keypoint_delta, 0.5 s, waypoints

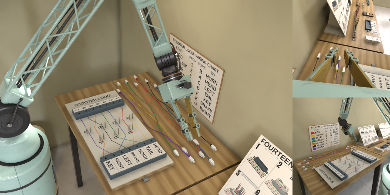R 227 879 946, 37 76 -54, -83 0 -56, 26. Camera 1029, 2 59 81, 100 -4 0

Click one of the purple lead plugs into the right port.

R499596505508489491500489486
